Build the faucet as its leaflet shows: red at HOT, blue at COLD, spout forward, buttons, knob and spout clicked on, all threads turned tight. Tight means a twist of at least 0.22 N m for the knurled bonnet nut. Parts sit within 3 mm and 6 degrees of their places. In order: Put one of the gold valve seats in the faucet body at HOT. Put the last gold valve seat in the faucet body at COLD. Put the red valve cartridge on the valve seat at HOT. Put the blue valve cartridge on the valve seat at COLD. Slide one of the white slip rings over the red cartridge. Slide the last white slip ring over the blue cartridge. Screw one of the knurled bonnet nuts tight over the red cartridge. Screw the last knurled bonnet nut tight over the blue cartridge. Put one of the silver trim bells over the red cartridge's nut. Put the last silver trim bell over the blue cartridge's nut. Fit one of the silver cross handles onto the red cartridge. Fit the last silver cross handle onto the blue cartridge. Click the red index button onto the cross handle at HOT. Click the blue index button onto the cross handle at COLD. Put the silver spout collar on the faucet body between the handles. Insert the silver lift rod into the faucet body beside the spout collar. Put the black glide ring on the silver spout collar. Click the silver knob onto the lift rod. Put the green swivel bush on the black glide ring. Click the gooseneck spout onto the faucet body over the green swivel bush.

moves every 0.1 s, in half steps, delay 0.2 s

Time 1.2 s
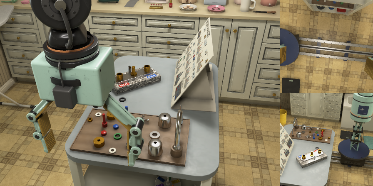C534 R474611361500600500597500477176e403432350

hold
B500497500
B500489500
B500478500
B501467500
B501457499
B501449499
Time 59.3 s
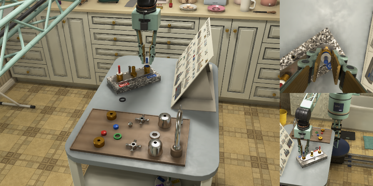C534 R509662567501600500597499477024e463537466

R500512500
R500510500
hold
hold
R500500500500500500510
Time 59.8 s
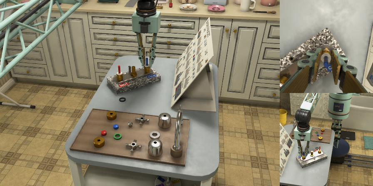C534 R509664567501600500597499477024e464539466

hold
hold
hold
hold
hold
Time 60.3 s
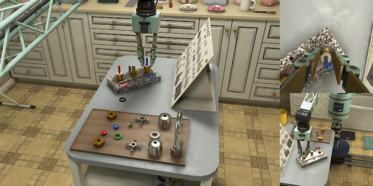C534 R509664567501600500597499477035e464539466

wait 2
R500476500
R498448499
R497416492500498500500
R491410481500498500504
R479436454499494502500
R466472428499492502507
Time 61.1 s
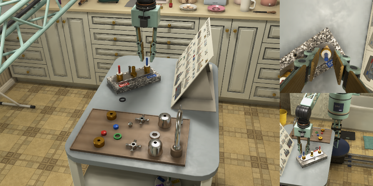C534 R508653566501600501598499478034e462526463

R458504412497490501500
R453514403497490501500
R451518398497490501500
R452522396497490503505
R451522398495488502500
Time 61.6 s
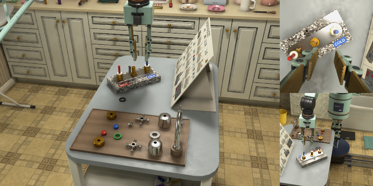C534 R498649546501600502599499486041e457498453

R453522398495488502503
R451522398495488502500
R452524396495490502500
R451524398495490502500
R453524398495488502500
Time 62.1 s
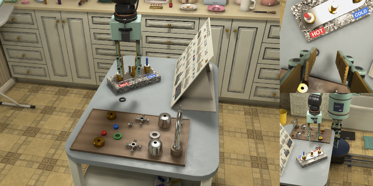C534 R486655520501600502600499496050e453482444

R453526398495488502500
R452524400495488502503
R456530411495490502500
R464536427495492502500
R479540454
